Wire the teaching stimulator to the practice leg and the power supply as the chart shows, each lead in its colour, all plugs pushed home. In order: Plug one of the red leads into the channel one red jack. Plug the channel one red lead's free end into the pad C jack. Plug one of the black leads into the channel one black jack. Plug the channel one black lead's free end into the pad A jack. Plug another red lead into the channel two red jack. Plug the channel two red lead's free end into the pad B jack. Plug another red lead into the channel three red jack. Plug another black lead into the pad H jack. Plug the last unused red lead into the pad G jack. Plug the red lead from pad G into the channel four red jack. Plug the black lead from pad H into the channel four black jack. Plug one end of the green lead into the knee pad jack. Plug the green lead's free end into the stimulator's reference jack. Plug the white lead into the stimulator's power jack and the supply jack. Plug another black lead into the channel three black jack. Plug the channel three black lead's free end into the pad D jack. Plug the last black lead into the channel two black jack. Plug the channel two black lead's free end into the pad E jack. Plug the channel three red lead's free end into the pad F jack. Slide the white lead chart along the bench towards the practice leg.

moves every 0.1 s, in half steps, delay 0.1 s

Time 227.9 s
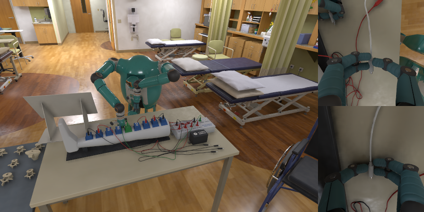C529 R430729541500600500455500589008t500486629i512512630m488512630e382631582 L452700582487599498485500599002t500511628i512492629m488491629e526614561

Rt500498500i500496500m500501500
R500502500t500502498i500498499m500498498
Rt500510493i500493495m500492495
Rt500516489i500489493m500487492
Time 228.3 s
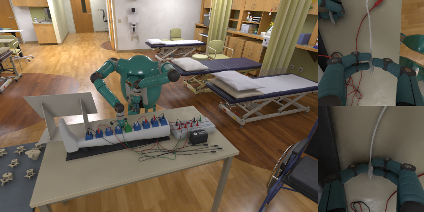C529 R429729541500600500455500589006t500487629i512509630m488510630e382630582 L452700582487599498485500599002t500511628i512492629m488491629e527614561

Rt500517489i500487492m500485492
hold
hold
R500502500t500516489i500487493m500485492
hold
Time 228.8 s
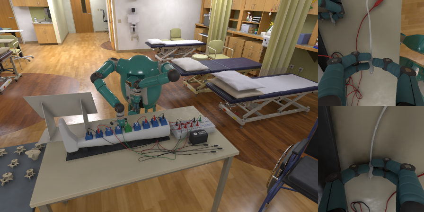C529 R429729541500600500455500589002t500489628i512508629m488509630e382630582 L452700582487599498485500599002t500511628i512492629m488491629e527614561

hold
R500504500
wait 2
R500480500500498500500 L503476499
R499452502500494500500 L509446495499498502500
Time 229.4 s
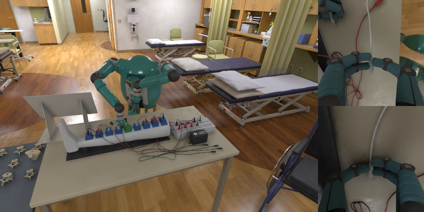C529 R429729541500600500455500589002t500489628i512508629m488509630e382630582 L453699582487599499485500599002t500511628i512492629m488491629e527614561

R494422504497486501500 L524420484498496504500
R492408509497476503500 L542410475498496504500
R488398512494466504500 L563408462499494506500
R485398515493456506500 L579414449499490508500e616458564
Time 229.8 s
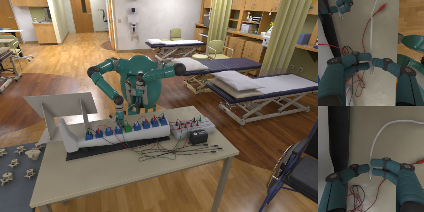C529 R428711542499600497443502582002t500489628i512508629m488509630e378619583 L459682578484599497482501598002t500511628i512492629m488491629e537605566

R482402516492450508500 L588424444498488510500e619472576
R479408519490448507500 L593428442496488514500e616488588
R479412519489448506500 L595434441495488517500e608496597
R478416521489446506500 L595438441494488519500e594502600
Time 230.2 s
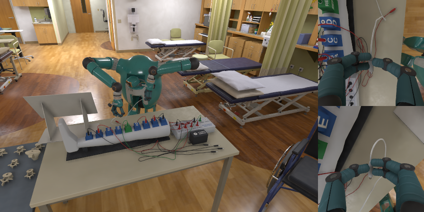C529 R424690546496599489417503555002t500489628i512508630m488509630e369604589 L479665566475596492474501596002t500511628i512492629m488491629e563599583

R479416519487446505500 L596438439492488523500e581508603
R477414518486446503500 L596438439491488526500
R476420520486446503500 L595444443491488526500
R476422520484446502500e447466556 L586448448490490524500
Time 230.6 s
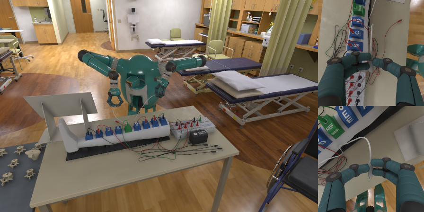C529 R419671550500597477401504516002t500489628i512508630m488509630e359592599 L499651552458589484464500593002t500511628i512492629m488491629e581600606

R477420518482446501500 L569460458492492518500
R477422518483446499500 L549472469494494515500
R478426516483448499500 L525482483496496509500
R480434515485454500500 L507496494499498502500
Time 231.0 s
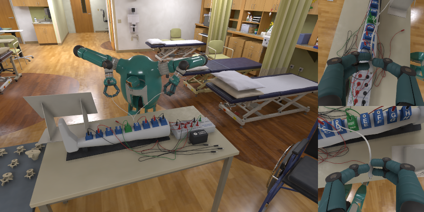C529 R414654554512594467403503475002t500489628i512508630m488509630e347587612 L512643544448582476459500591002t500511628i512492629m488491629e587601618

R484446512489462500500
R488460508492472499500 L500502500
R494480504496486500500
R499494502
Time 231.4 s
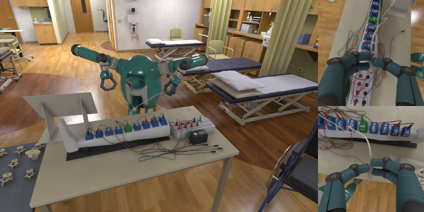C529 R411643556521591463413501451002t500489628i512508630m488509630e339587621 L513643544448582476459500591002t500511628i512492629m488491629e587601618

R500500500500500500500
hold
hold
hold
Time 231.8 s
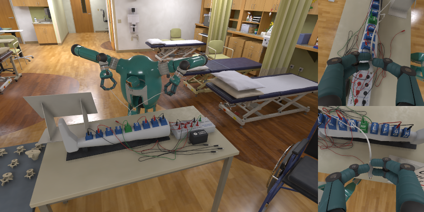C529 R411643556521591463413500451002t500489628i512508630m488509630e338587622 L513643544448582476459500591002t500511628i512492629m488491629e587601618

hold
hold
hold
hold
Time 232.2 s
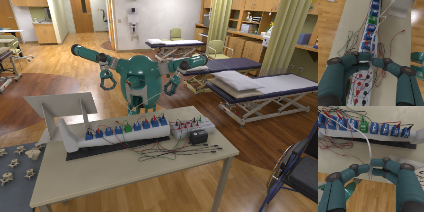C529 R411643556521591463413500451002t500489628i512508630m488509630e338587622 L513643544448582476459500591002t500511628i512492629m488491629e587601618

hold
B499501499
B493504497
B485508494
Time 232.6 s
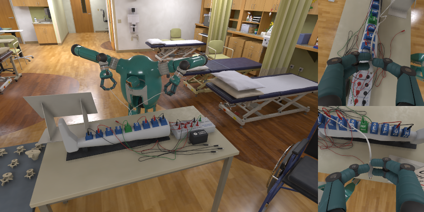C529 R411643556521591463413501451002t500489628i512508630m488509630e338587622 L512643544448582476459500591002t500511628i512492629m488491629e587601618

B476513490
B467519486
B460523483
B454527480
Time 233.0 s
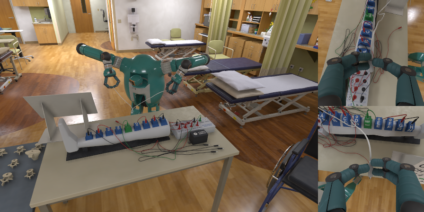C529 R416643568520591463411501454002t500489628i512508630m488509630e345587634 L517643552447582478462500593002t500511628i512492629m488491629e593601623

B449530478
B446532476
B444533475
B442534475
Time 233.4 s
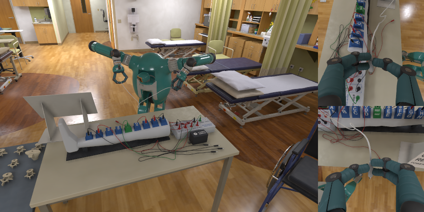C529 R428643591517591461408500460002t500489628i512508630m488509630e360587660 L527643568446582482469500595002t500511628i512492629m488491629e607601633

B442534475
B444533476
B447531477
B451528479
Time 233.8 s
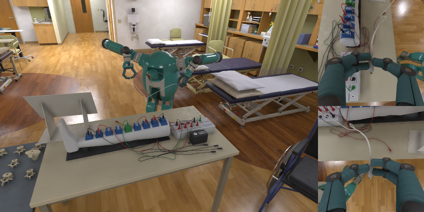C529 R442643615514591460406500467002t500489628i512508630m488509630e380587690 L540643585444582486476500597002t500511628i512492629m488491629e624601644

B457524481
B464521484
B472517488
B480511492
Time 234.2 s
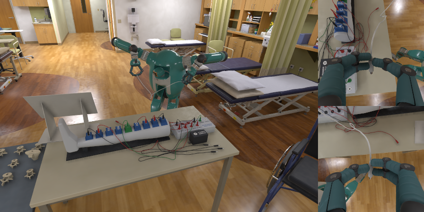C529 R454643633512591459404500473002t500489628i512508630m488509630e399587714 L550643597443582489482500598002t500511628i512492629m488491629e640601652

B489506495
B495503497
B496504498
R499500497 B492508496
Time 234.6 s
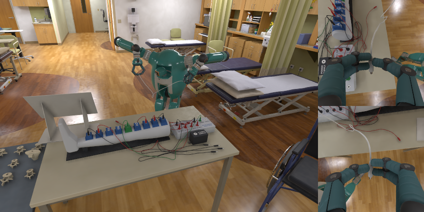C529 R456643636511591459403500474002t500489628i512508630m488509630e402587717 L551643599443582490483500598002t500511628i512492629m488491629e642601653

B485514492
B479520489
B475524487
B471528486
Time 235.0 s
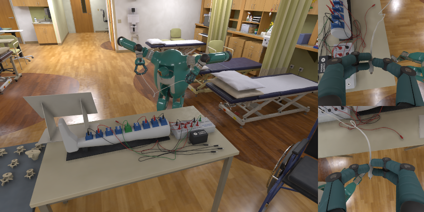C529 R463643641510591459403501476002t500489628i512508630m488509630e409587723 L557643602443582491485500599002t500511628i512492629m488491629e648601653

B468531484
B465533482
B464535481
B463537480
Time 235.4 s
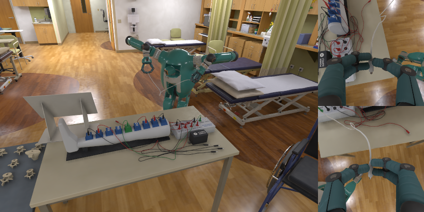C529 R477643651508591459402500481002t500489628i512508630m488509630e427587735 L570643607443582494490500600002t500511628i512492629m488491629e662601654

B462537480
B463537481
B464535482
B466533482
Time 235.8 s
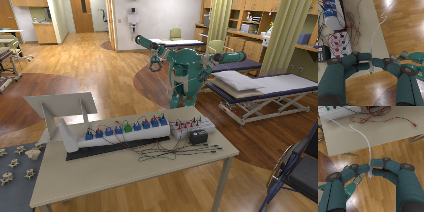C529 R497643664505591458401500488002t500489628i512508630m488509630e455587752 L586643613443582498497500600002t500511628i512492629m488491629e683601654

B469530483
B472527485
B476523488
B481519490
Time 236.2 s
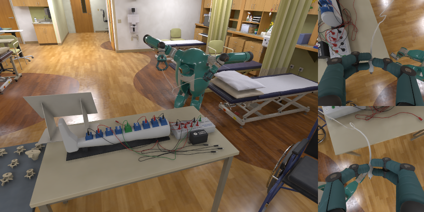C529 R510643671504591458400500492002t500489628i512508630m488509630e469587760 L596643617442582500501500600002t500511628i512492629m488491629e694601653

B486514492
B491509495
B496504498
B499502499
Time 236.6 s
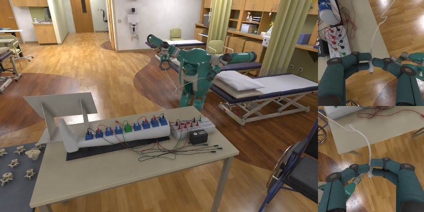C529 R516643674503591458400500494002t500489628i512508630m488509630e479587765 L601643618442582502503500600002t500511628i512492629m488491629e701601652

B499504498
B499509497
B498513496
B498517494
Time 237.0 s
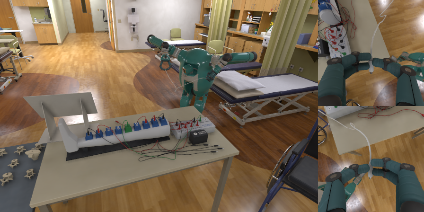C529 R517643673503591458400501495002t500489628i512508630m488509630e481587764 L602643617443582502504500600002t500511628i512492629m488491629e702601651

B497520492
B497523491
B497526490
B497529489
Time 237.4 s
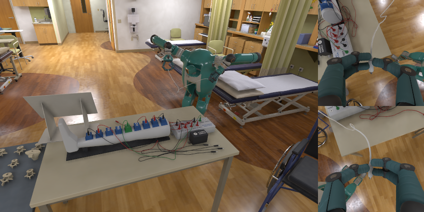C529 R523643671502591458400501497002t500489628i512508630m488509630e489587763 L607643612443582503506500600002t500511628i512492629m488491629e707601644

B496532489
B496533488
B496535487
B496536486
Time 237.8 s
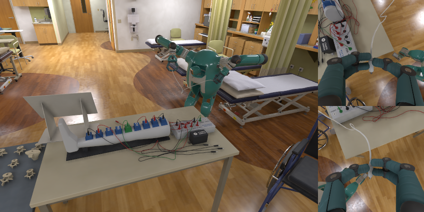C529 R534643666500591458400500501002t500489628i512508630m488509630e505587759 L616643604443582506511500599002t500511628i512492629m488491629e718601631

B496538486
B496538486
B496538486
B496538486
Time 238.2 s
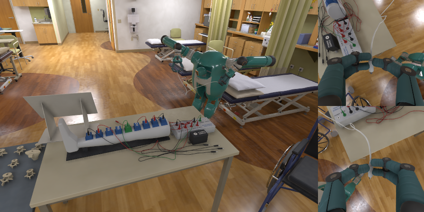C529 R544643661498591458400500505002t500489628i512508630m488509630e516587756 L623643596443582508514500599002t500511628i512492629m488491629e725601620

B496538486
B496537486
B496535487
B496533487
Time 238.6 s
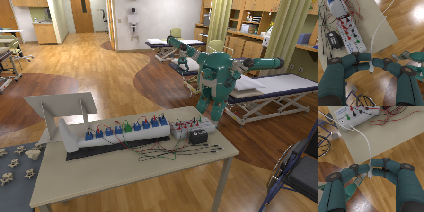C529 R555643655496591458400500510002t500489628i512508630m488509630e531587751 L631643586443582510519500598002t500511628i512492629m488491629e733601607

B497531488
B497528489
B497526490
B497523491
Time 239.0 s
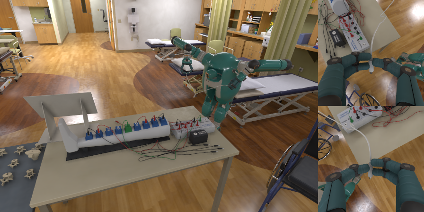C529 R563643650495591458401500513002t500489628i512508630m488509630e543587746 L636643579444582512522500598002t500511628i512492629m488491629e740601595

B497520493
B498517494
B499513495
B499509497
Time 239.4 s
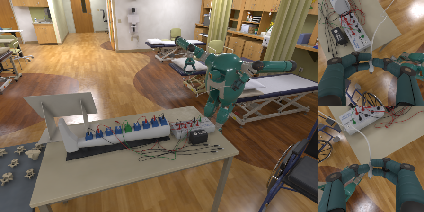C529 R568643646494591458401500515002t500489628i512508630m488509630e551587743 L640643574444582514524500597002t500511628i512492629m488491629e744601587

B499505498
B500502499
L499498502 B501503499
B503506498
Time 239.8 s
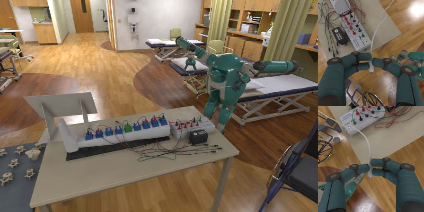C529 R569643646494591458401500516002t500489628i512508630m488509630e553587742 L641643573444582514525500597002t500511628i512492629m488491629e746601585

B505510496
B507514494
B509518492
B511521491
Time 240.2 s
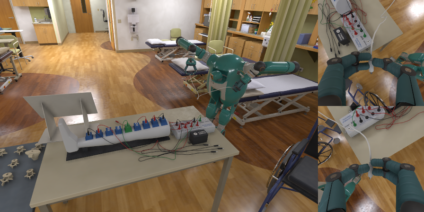C529 R570643642493591458401500517002t500489628i512508630m488509630e555587739 L640643568444582515526500597002t500511628i512492629m488491629e745601580

B512523490
B514526489
B515529488
B517532487
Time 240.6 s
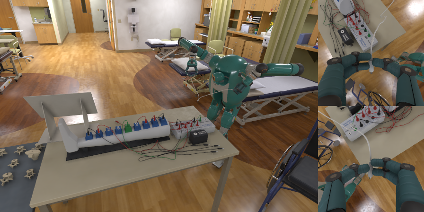C529 R571643633492591458402500520002t500489628i512508630m488509630e559587732 L639642557445582516529500596002t500511628i512492629m488491629e744601566

B518533486
B518535485
B519536484
B520537484
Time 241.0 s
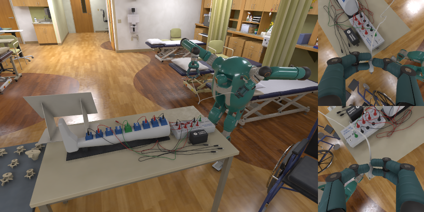C529 R572643621490591459403500525002t500489628i512508630m488509630e564587720 L636643542446582519533500594002t500511628i512492629m488491629e742601547

B520537484
B520538484
B519538484
B519537484
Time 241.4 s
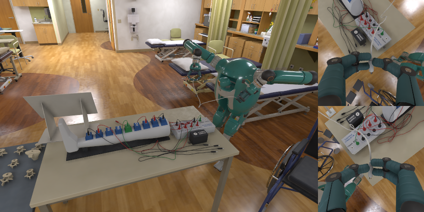C529 R572643606488591460405500530002t500489628i512508630m488509630e570587704 L632643523447582522538500592002t500511628i512492629m488491629e738601520

B519536485
B519535485
B518533486
B516531487
